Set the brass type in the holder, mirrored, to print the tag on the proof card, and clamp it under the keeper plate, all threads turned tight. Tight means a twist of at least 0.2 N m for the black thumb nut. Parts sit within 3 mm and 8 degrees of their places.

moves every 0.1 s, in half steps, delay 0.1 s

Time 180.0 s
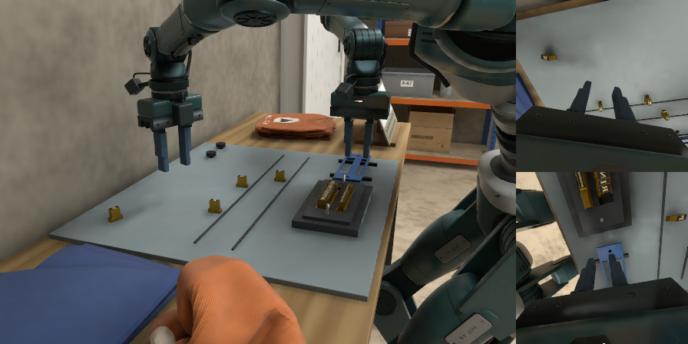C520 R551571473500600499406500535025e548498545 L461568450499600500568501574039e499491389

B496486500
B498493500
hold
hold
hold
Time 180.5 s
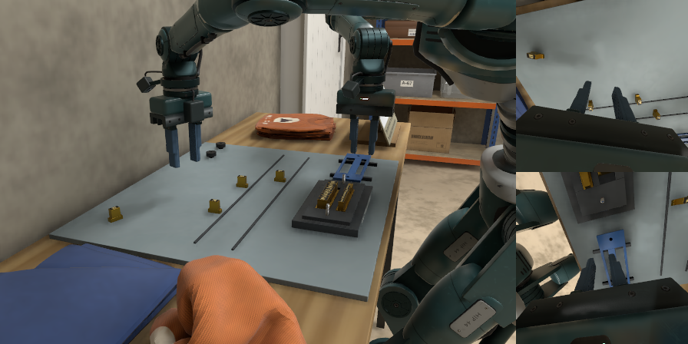C520 R554571477500600499406500535025e552498550 L464568454500600500568501574039e503491394

hold
L497500499500470500500
L494500496500438500500
L493500494500412500500
L493500494500398500500
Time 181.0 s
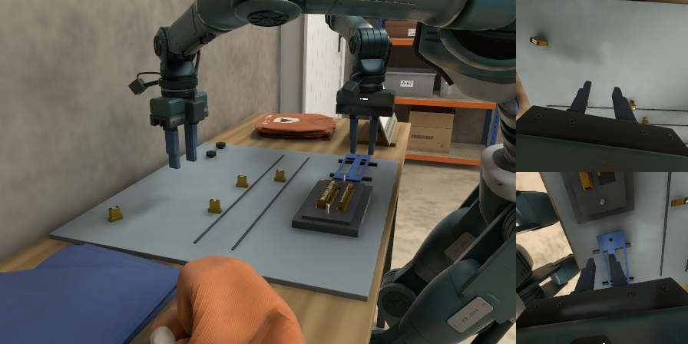C520 R554571477500600499406500535025e552498550 L463568454500600500544501590039e503491394

L493500494500390500500
L492500495502388499500e500490504
L492500495502388499500
L491500493502388499500
L493500492499388498500
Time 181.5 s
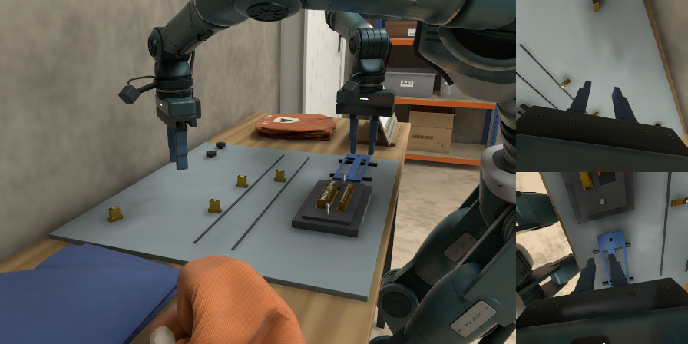C520 R554571477500600499406500535025e552498550 L461568452500600500450500587039e503490395

L491500493499388498500
L492500495500390500500
L492500495500390500500e501488504
L493500494500388500500
L492498495500388500500
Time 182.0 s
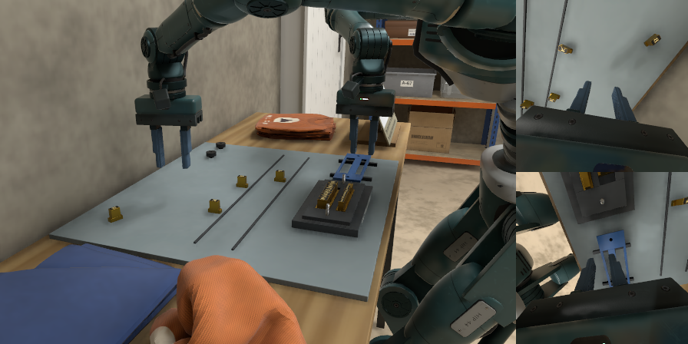C520 R554571477500600499406500535025e552498550 L459568450501600500400501505039e503489395

L492500495500388500500
L491500493500388500500
L491500493500388500500
L491500493500390500500e501490504
L492500495500388500500e501486508
